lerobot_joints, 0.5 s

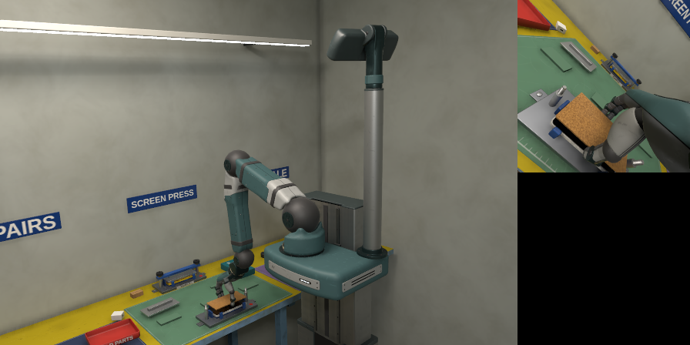R joints 91 62 126 -45 -3, 63 -426 60, -3 -2 -100, 1 -100 2, 65, tips 16 7 124, 21 87 125, 4 87 125. Torso joints 873. Base. Camera 934 865 871, -63 -76 -19, -77 64 -4
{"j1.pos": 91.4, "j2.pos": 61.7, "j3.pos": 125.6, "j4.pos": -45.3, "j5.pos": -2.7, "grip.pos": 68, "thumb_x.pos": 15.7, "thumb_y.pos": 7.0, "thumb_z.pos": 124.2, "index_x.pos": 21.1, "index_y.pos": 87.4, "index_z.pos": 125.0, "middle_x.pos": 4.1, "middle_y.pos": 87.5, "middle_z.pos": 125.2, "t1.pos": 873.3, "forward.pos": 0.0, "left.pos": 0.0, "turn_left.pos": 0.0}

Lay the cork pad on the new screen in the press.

{"j1.pos": 91.4, "j2.pos": 64.2, "j3.pos": 123.4, "j4.pos": -45.0, "j5.pos": -3.3, "grip.pos": 53, "thumb_x.pos": 15.2, "thumb_y.pos": 13.4, "thumb_z.pos": 124.2, "index_x.pos": 21.0, "index_y.pos": 84.2, "index_z.pos": 125.1, "middle_x.pos": 4.1, "middle_y.pos": 84.9, "middle_z.pos": 125.1, "t1.pos": 873.3, "forward.pos": 0.1, "left.pos": 0.0, "turn_left.pos": 0.0}
